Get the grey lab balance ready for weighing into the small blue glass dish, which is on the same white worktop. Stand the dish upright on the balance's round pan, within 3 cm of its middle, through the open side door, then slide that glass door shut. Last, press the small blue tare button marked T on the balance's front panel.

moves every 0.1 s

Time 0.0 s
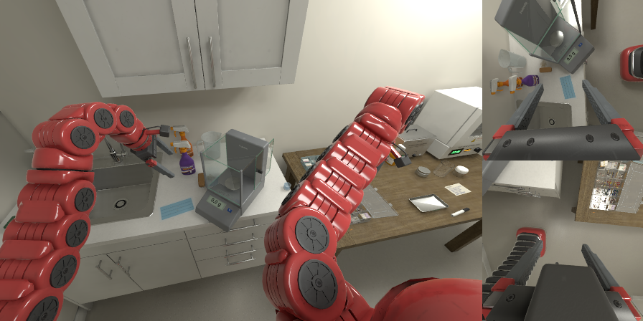C541 R596620362500600500598500520080e560558328 L442611374525590536523531408080e419570305

R500499499500500500484 L500499498
R502500501500501497500
R504502506501502493500e490513506 Le500500502
R505506514502502486500
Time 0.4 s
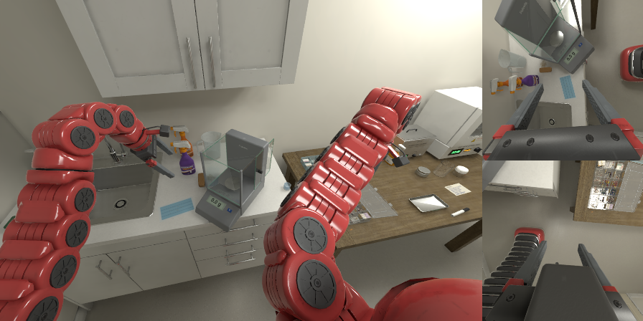C541 R596621363504600500598496519064e560559329 L442611374525590536523530407080e419570305

R506511523503503480500 L500499499
R504518532504502476500
R502525539506501474500
R498531545510499476500
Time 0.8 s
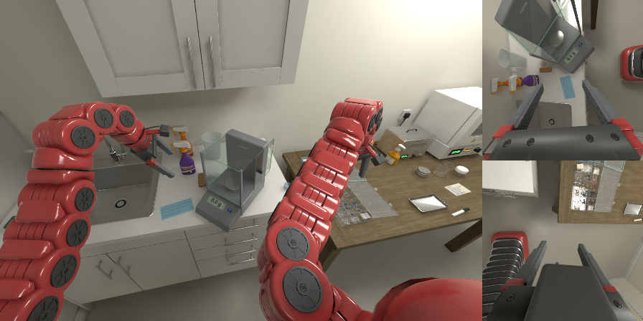C541 R598627372527596503595473516064e551569332 L442611374525590536523530407080e419570305

R492537548513497481500e471550502
R488540548516496486500e483558496
R484540545517495492500e497561493
R481540541517494497500e507559490
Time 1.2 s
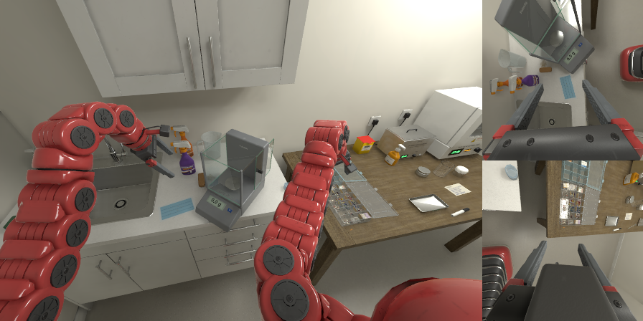C541 R595638387541590518589457514064e544585331 L442611374525590536523530407080e420570305

R478540541518494502500e516555487
R471545543521493507500e524556485
R465547546524494512500e533559482
R459548547527494518500e540561481
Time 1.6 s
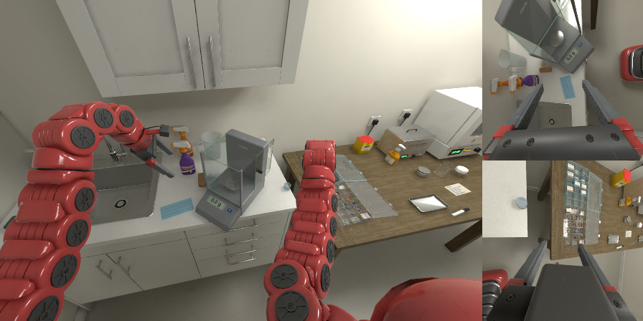C541 R586651401534585539591459510064e550601327 L442611374525590536523530407080e419570305

R456547543527495522500e542564481
R454542541528496526500e536562481
R455534537528497528500
R460526533526499527500
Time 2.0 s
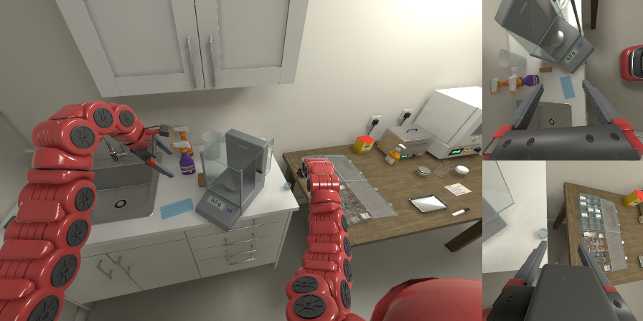C541 R573664414512577563598480506064e560619322 L442611374525590536523530407080e419570305

R468516526523500523500
R477511519518500518500
R485505512513500512500
R492502507
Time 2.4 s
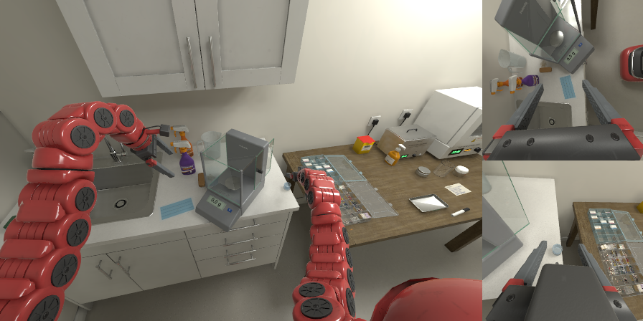C541 R565668420499565576600498504064e563629319 L442611374525590536523530407080e419570305

R496500503504500504500
R500499500
hold
hold
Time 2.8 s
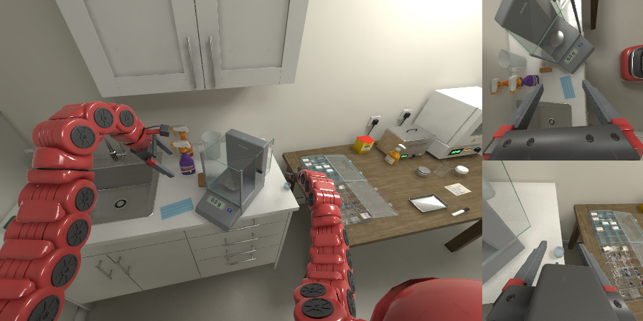C541 R565669421497564577600500503064e564631318 L442611374525590536523530407080e419570305

R500498499500500500500
hold
R499499499
R499503499e497504502 L500503498e500503501
R500511499e497511502 L500511498e499511501
R500521499e498522502 L500521498e499521501
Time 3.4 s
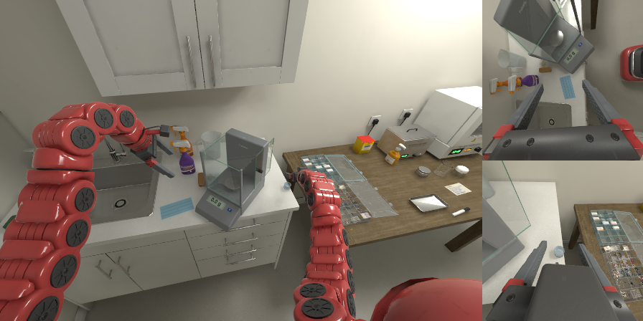C541 R565669421497564577600500503064e563630318 L442611374525590536523530407080e419569305

R500530499e498529502 L500530499e499530501
R500533499e497532502 L500534499e500532501
R500533499e497532501 L500534499e500533501
R500530499e498531502 L500531498e500532501
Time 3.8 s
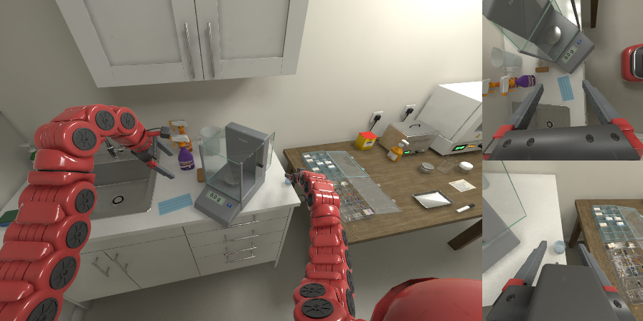C541 R565670421497564577600500503064e563631318 L442612374525590536523530407080e419570305

R500523499e499528502 L500525498e499528503
R500514499
L500507499
R500501499
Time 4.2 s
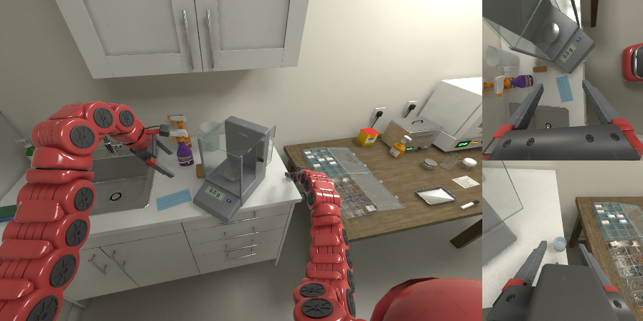C541 R565668421497564577600500503064e563630318 L442611374525590536523530407080e419569305

hold
hold
R500506502
R499513507
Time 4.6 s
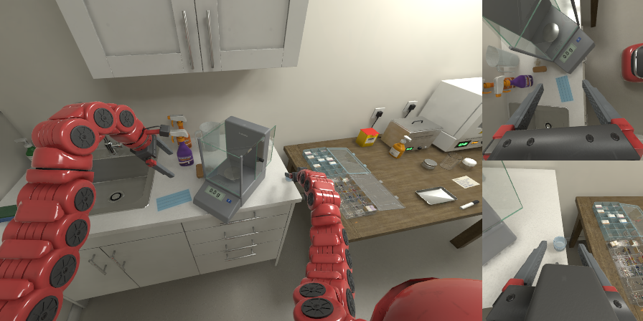C541 R565669421497564577600500503064e563631319 L442611374525590536523530407080e419569305

R498523513
R496529518
R497532519
R497529519
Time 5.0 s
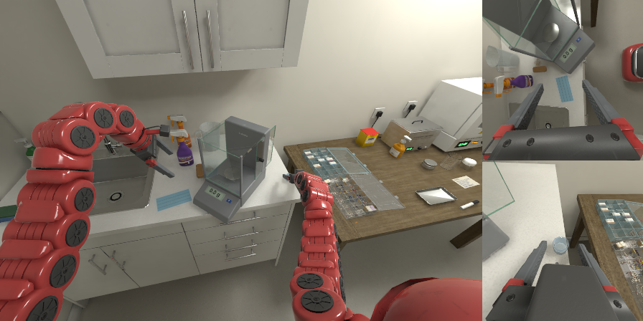C541 R564678427497564577600501503064e559632323 L442611374525590536523530407080e419569305

R498523515
R498516511
hold
R500502503
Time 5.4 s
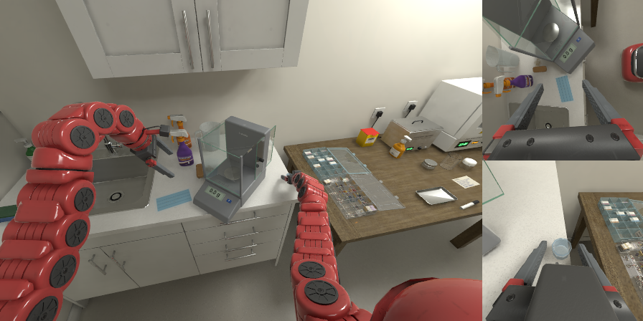C541 R563683431497564577600500504064e555630329 L442611374525590536523530407080e419569305

hold
hold
hold
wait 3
R500498498
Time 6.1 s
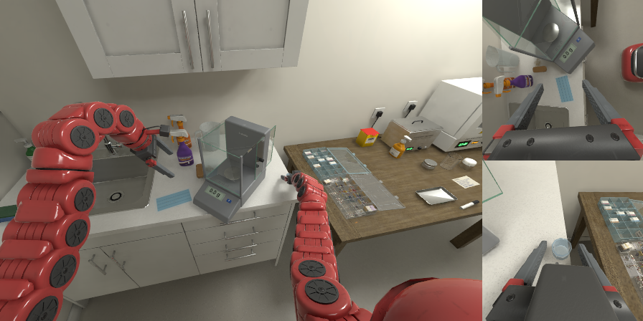C541 R564684431497564577600500503064e555630330 L442611374525590536523530407080e419569305

R500497497
hold
hold
hold
hold
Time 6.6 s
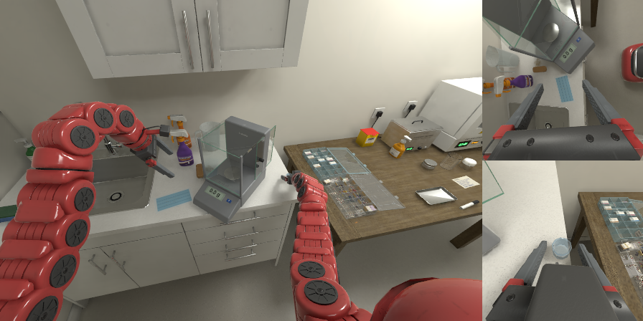C541 R563683430497564577600500503064e555630329 L442611374525590536523530407080e419569305

R500499499500500500460
R500499499500500500460
R500499499500500500460
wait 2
R500498498
R500498498500500500460
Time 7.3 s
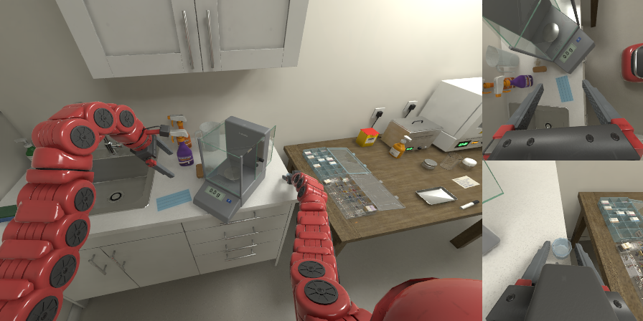C541 R564683430497564577600500503043e555630329 L442611374525590536523530407080e419569305

R500498498500500500460
R500499499500500500490
R500499499500500500490
R501495495501500500490
R501490489
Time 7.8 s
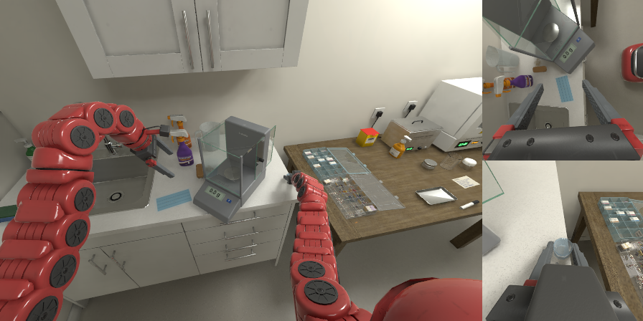C541 R563683430497564577600500503036e555630329 L442611374525590536523530407080e419569305

R498480479501499500500
R491468468501496500500
R477465459500490500500
R462465455500483500500e527504462 Le500500502
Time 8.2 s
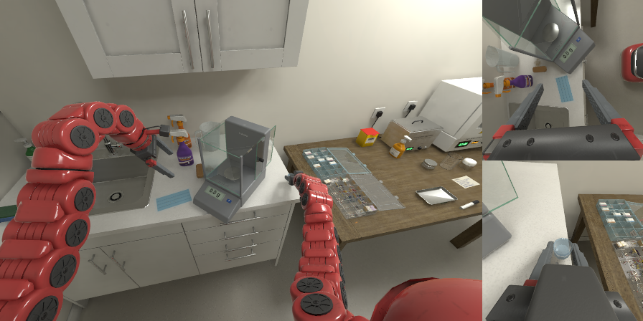C541 R562676423496564577600500506036e560634320 L442611374525590535523530407080e419569305

R449469455500477500500
R442472455499474501500
R438472456499472501500
R439472456499472501500
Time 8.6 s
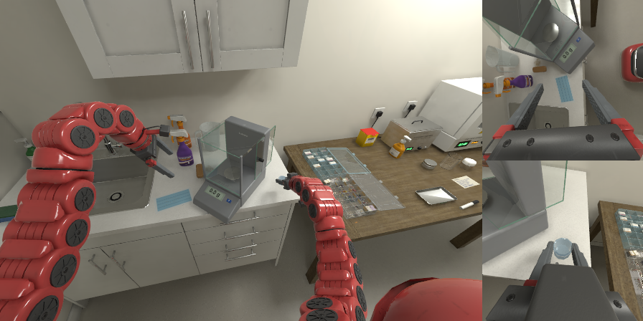C541 R546668410478564574596499529036e567634310 L442611374525590535523530407080e419569305

R441472456500472501500
R442472456500473501500
R446474458500475501500
R452476463500478500500
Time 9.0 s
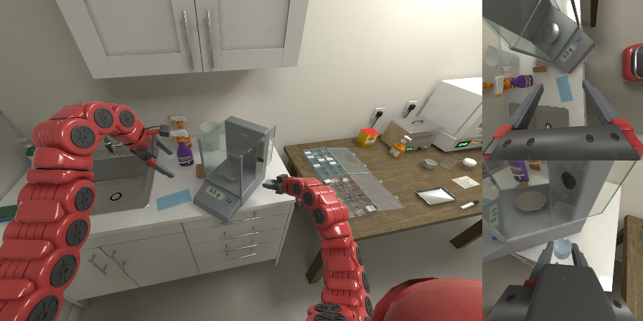C541 R529660397459564565585500553036e569633307 L442611374525590536523530407080e419569305

R461481469500481500500
R470484477500485500500
R481489484500490500500
R490493491
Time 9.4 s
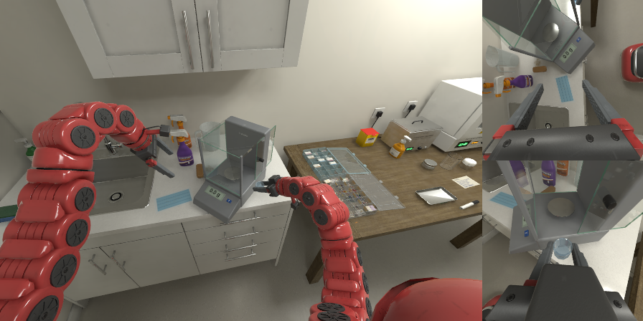C541 R518655389449564557574499567036e568633307 L442611374525590536523530407080e419569305

hold
R498498498500499501500
hold
hold
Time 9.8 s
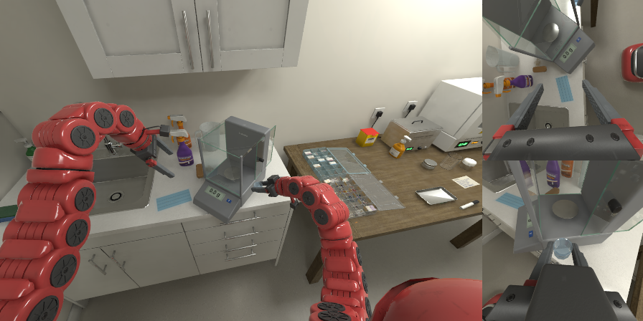C541 R517654388447564556573500569036e568633307 L442611374525590536523530407080e419570305

hold
hold
R494498506
R486499515
R474499528
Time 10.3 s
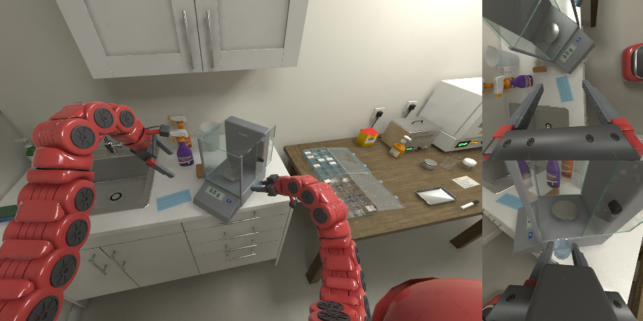C541 R515654389447564556573500569036e567632309 L442611374525590536523530407080e419570305

R465499539
R458498545
R456500547
R456499545
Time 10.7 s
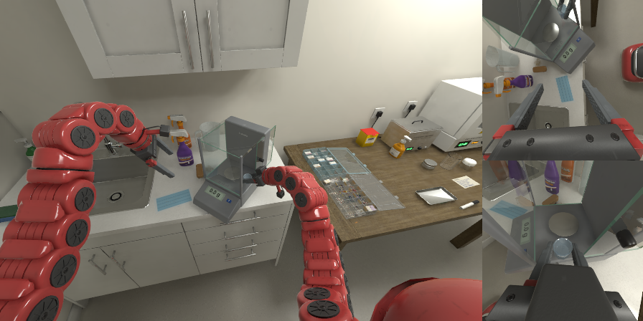C541 R505655402446564555572501569036e554629319 L442611374525590536523530407080e419570305

R459500541
R465501534
R472503527
R480505518
